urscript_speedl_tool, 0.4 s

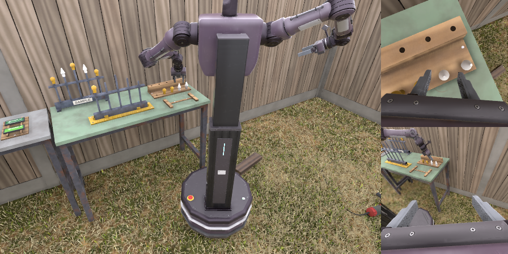R 672 431 1442, -74 49 46, 53 0 85, 110. L -93 743 1746, 0 93 37, 100 0 1, 52. Base. Camera 1615, 0 56 83, 100 0 0

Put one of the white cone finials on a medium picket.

speedl(in_tool([0.000, 0.000, 0.000, 0.00, 0.00, 0.00]), a=5) # right
rq_move(0) # right
speedl(in_tool([-0.035, 0.000, 0.082, 0.00, 0.00, 0.00]), a=5) # left
rq_move(134) # left
set_base([0.000, 0.000, 0.000])
